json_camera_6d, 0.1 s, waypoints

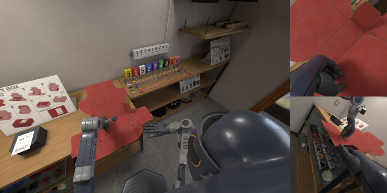R 65 269 675, -34 61 71, -93 -35 -15, 27, tips 55 104 74, 26 142 99, 4 150 106, -17 145 98, -39 121 88. L -264 219 672, 4 77 64, 32 59 -74, 15, tips 15 -32 124, 21 -62 125, 4 -63 126, -12 -63 121, -27 -64 109. Base. Head -28 46. Camera 1475, 0 -69 -72
{"right": {"position": [0.065, 0.269, 0.675], "rotation": [-0.154, 0.712, -0.685, -0.926, -0.345, -0.151], "gripper": 0.027, "thumb": [0.055, 0.104, 0.074], "index": [0.026, 0.142, 0.099], "middle": [0.004, 0.150, 0.106], "ring": [-0.017, 0.145, 0.098], "little": [-0.039, 0.121, 0.088]}, "left": {"position": [-0.264, 0.219, 0.672], "rotation": [0.947, -0.236, 0.219, 0.319, 0.595, -0.738], "gripper": 0.015, "thumb": [0.015, -0.032, 0.124], "index": [0.021, -0.062, 0.125], "middle": [0.004, -0.063, 0.126], "ring": [-0.012, -0.063, 0.121], "little": [-0.027, -0.064, 0.109]}, "base": [0.000, 0.000, 0.000], "head": [-0.485, 0.803]}

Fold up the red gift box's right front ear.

{"right": {"position": [0.005, 0.270, 0.647], "rotation": [-0.033, 0.719, -0.694, -0.977, -0.170, -0.130], "gripper": 0.028, "thumb": [0.055, 0.104, 0.074], "index": [0.027, 0.143, 0.096], "middle": [0.004, 0.153, 0.102], "ring": [-0.017, 0.145, 0.098], "little": [-0.040, 0.123, 0.085]}, "left": {"position": [-0.264, 0.227, 0.678], "rotation": [0.945, -0.237, 0.228, 0.325, 0.578, -0.748], "gripper": 0.026, "thumb": [0.015, -0.031, 0.124], "index": [0.022, -0.079, 0.128], "middle": [0.003, -0.064, 0.127], "ring": [-0.012, -0.062, 0.121], "little": [-0.027, -0.064, 0.109]}, "base": [0.000, -0.001, -0.001], "head": [-0.485, 0.803]}
